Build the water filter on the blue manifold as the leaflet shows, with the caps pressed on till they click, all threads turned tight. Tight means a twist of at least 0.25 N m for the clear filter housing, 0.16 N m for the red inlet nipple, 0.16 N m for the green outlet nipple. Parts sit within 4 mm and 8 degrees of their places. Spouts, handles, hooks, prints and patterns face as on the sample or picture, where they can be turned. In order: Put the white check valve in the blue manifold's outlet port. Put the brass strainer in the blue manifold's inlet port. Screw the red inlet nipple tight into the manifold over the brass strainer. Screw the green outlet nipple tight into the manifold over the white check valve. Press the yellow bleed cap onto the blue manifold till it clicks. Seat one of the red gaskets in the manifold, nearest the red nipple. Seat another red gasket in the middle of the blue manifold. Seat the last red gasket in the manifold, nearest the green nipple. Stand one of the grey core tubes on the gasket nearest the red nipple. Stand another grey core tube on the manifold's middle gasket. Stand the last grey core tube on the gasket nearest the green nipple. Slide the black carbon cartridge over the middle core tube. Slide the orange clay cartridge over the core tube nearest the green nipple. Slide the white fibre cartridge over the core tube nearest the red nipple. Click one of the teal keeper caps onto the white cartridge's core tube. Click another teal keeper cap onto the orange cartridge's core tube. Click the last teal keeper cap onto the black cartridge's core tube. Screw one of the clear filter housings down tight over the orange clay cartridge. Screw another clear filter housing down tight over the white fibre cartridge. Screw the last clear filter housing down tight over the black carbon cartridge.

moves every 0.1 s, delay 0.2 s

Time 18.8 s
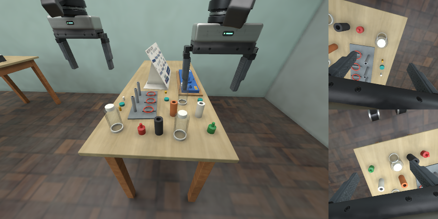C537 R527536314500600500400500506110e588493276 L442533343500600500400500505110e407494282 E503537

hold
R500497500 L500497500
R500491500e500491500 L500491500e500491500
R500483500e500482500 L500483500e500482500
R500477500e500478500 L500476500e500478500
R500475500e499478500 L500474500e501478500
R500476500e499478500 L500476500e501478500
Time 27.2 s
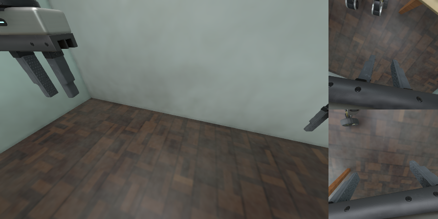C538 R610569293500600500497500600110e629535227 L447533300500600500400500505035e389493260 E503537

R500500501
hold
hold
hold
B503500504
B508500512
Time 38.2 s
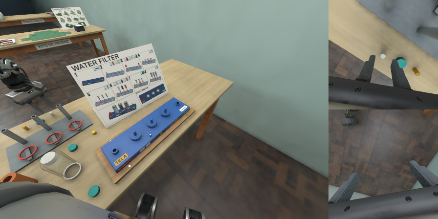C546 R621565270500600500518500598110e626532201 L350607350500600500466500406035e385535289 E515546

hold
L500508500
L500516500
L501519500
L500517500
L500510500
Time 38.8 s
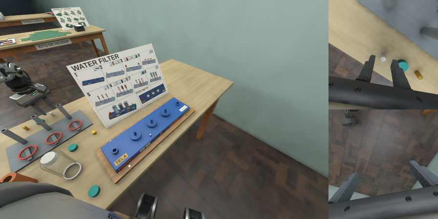C546 R621565270500600500518500598110e626532201 L351613350500600500466500406035e387537290 E515546

hold
L500500500
hold
L500500500499500500475
hold
hold
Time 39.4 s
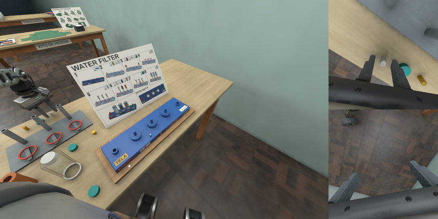C546 R621565270500600500518500598110e626532201 L351615350500600500466500406034e388539292 E515546

L500500500501500500497
L500499500
L502490499500500500500
L505480497
L513469493
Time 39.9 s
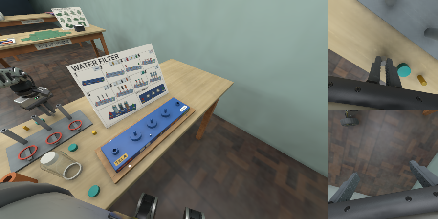C546 R621565270500600500518500598110e626532201 L351615350500600500466500406012e387538290 E515546

L521462489500499500500
L529457487
L535455485499499500500
L540456484499499500500
L544459484500499499500
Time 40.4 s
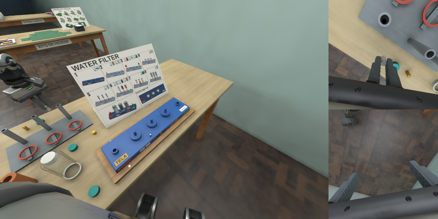C546 R621565270500600500518500598110e626532201 L361595345500600501467500406012e376532273 E515546

L548462485499498499500
L550464486
L554470489499499500500
L558479490499498499500
L561489493499498499500
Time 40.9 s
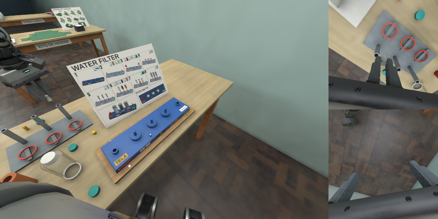C546 R621565270500600500518500598110e626532201 L386574337499600501470500405012e374533267 E515546

L563497496499499499500
L565504499499499499500
L565508501499498499500
L563512505499498499500e519482534
L562516507499498499500e524481537
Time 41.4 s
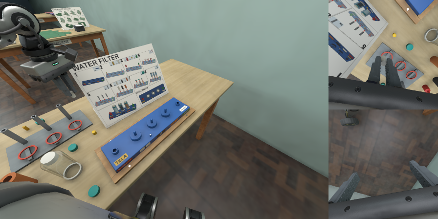C546 R621565270500600500518500598110e626532201 L419571334499600501473500404012e379528278 E515546

L561517509
L561517511499499499500
L561517514500498499500
L561518516500498499500
L561518517500498499500e549496536
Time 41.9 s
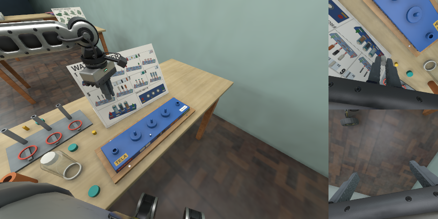C546 R621565270500600500518500598110e626532201 L452578339499600500477500403012e396520299 E515546

L560517518e553497532
L559517519500499499500
L559518520499498499500
L559518521
L559518522500499499500
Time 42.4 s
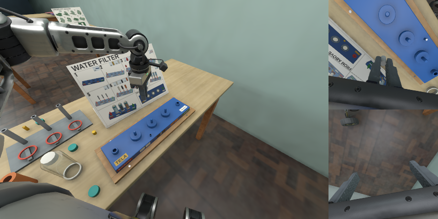C546 R621565270500600500518500598110e626532201 L483587348499600500480500402012e425520315 E515546

L556517521
L551517519
L540517515500499499500
L527516510
L514511505
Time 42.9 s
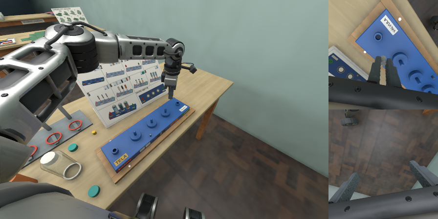C546 R621565270500600500518500598110e626532201 L512596359499600499482499402012e456529319 E515546

L506506502
hold
L500501500
hold
L500503500501500500500
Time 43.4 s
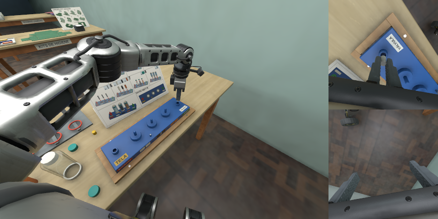C546 R621565270500600500518500598110e626532201 L517599361500600499483499401012e461532318 E515546

L500508500
L499511499501500500500
L500512500
L500511500
L500511500
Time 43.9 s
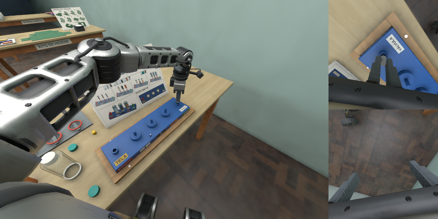C546 R621565270500600500518500598110e626532201 L517603361500600501483501401012e461534318 E515546

L500507500
hold
hold
L500501500500500500523
hold
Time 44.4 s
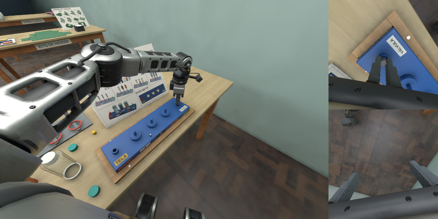C546 R621565270500600500518500598110e626532201 L517606361500600501483501402012e461535318 E515546

hold
hold
L500496500
L499487500
L492478496500498500500
L477475489500496500500
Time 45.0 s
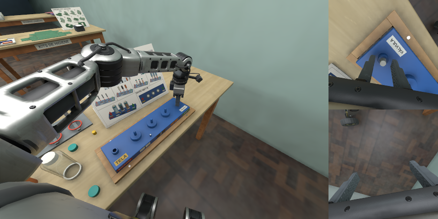C546 R621565270500600500518500598110e626532201 L517605361500600501483501402035e460534318 E515546

L463477483500493500500
L452482479499490500500e442477498
L446485476499489500500
L444487476499488500500
L444487477499487500500
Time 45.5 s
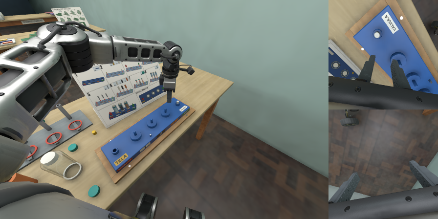C546 R621565270500600500518500598110e626532201 L499594353500600501495501400035e434523318 E515546

L443487479499486500500
L442487480499485501500
L442487481499484501500
L442487482499483500500
L441487483499483500500e455502461
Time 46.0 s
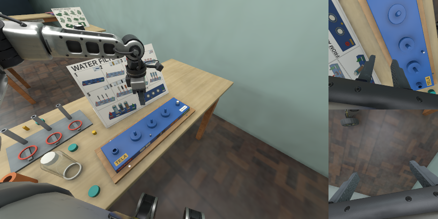C546 R621566270500600500518500598110e626532201 L469586342500600501520501402035e404520305 E515546

L441487484500483501500
L441487486500482501500
L440487487499482501500
L440488488499482500500
L439490490499482501500
